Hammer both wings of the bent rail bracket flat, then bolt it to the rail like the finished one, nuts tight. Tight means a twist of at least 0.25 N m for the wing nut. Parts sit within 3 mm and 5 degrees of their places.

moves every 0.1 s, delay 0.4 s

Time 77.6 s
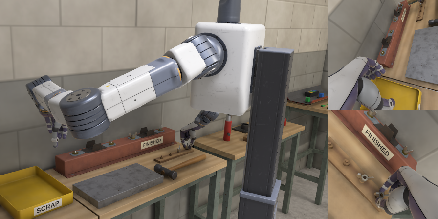C515 R533662667499600500414499552006t515530625i516559626m507544574r490540566l479539559e598545669 L413611533500600500499500400064t515492624i521414626m504414626r487414622l472412609e457560442

R500484500t500505499m500500497
R500490500m500500497r500501498l500501498
hold
R500500500
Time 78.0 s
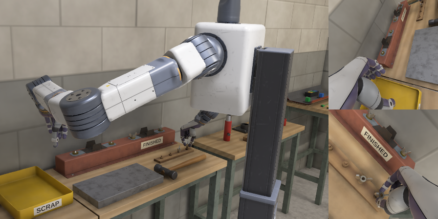C515 R533659667500600500414499552005t515531624i516558625m507544571r490540563l479539556e598543670 L413611533500600500499500400064t515492624i521414626m504414626r487414622l472412609e457560442

hold
hold
hold
R487496493500499500500
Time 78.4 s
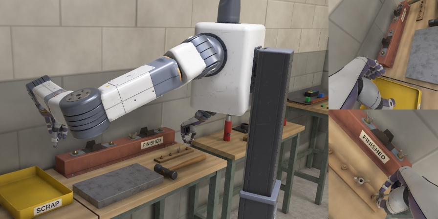C515 R533655667500600500414499552005t515531624i516558625m507544568r490541560l478540554e599539670 L413611533500600500499500400064t515492624i521414626m504414626r487414622l472412609e457560442

R474493485500498500500
R461490478500496500500
R455489474500495499500e485521501
R450487472500495500500
R450487471500495500500
R451488471500495500500
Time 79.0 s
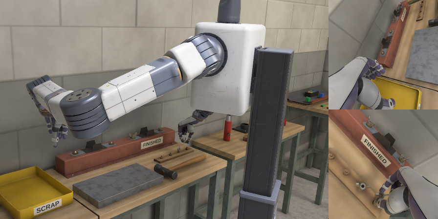C515 R528654665499600500414499550005t515531624i516558625m507544568r490541560l478540554e598541670 L414611533500600500499500400064t515492624i521414626m504414626r487414622l472412609e457560442

R450487472500495500500
R451487472500495500500t501506499m500500499l500501500
R450488471500495500500
R450489471500495500500
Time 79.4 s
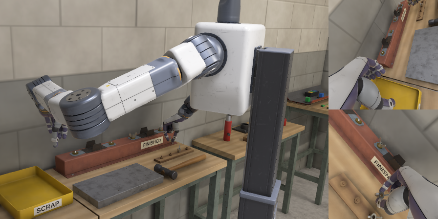C515 R509649654500600500410500545005t515531624i516558625m507544568r490541560l478540554e591550670 L413611533500600500499500400064t515492624i521414626m504414626r487414622l472412609e457560442

R449490471500495501500e457523492
R450492472500495501500
R450493472500495500500
R449494471500495500500
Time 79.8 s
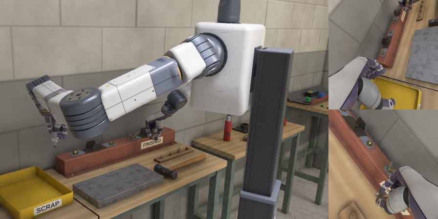C515 R488644644500600500408500538005t515531624i516558625m507544567r490541560l478540554e579562669 L413611533500600500499500400064t515492624i521414626m504414626r487414622l472412609e457560442

R449495471500494500500
R450496471500495500500
R449497471500495501500e452508477
R450498471500495501500e453504475
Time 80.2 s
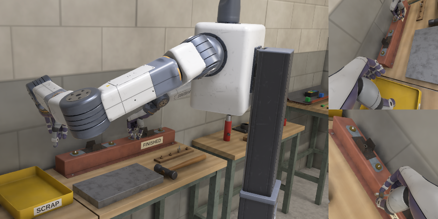C515 R465640631500600500405500530005t515531625i516558625m507544567r490541560l478541554e556573664 L413611533500600500499500400064t515492624i521414626m504414626r487414622l472412609e457560442

R450499471500495501500
R450499471500495501500
R450499471500495500500
R452501472501495500500
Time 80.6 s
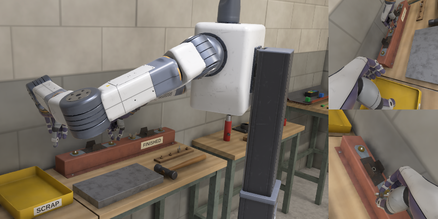C515 R446639622500600500403500524005t515531625i516558625m507544567r490541560l478541554e541576658 L413611533500600500499500400064t515492624i521414626m504414626r487414622l472412609e457560442

R455505474501495501500
R464511480500496501500
R474514486
R486511493
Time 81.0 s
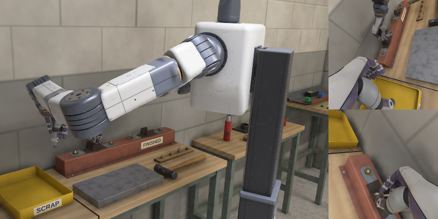C515 R425639611500600499401500517005t515531625i516558625m507544567r490541560l478541554e522577646 L413611533500600500499500400064t515492624i521414626m504414626r487414622l472412609e457560442

hold
hold
hold
hold
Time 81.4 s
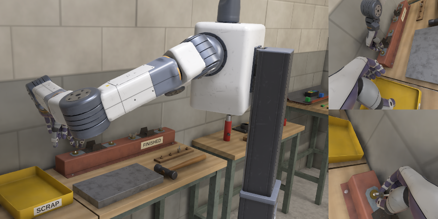C515 R409643602500600500401500511005t515531625i516558625m507544567r490541560l478541554e508577630 L413611533500600500499500400064t515492624i521414626m504414626r487414622l472412609e457560442

Ri500496499
R500501500
R501504500
R501507500
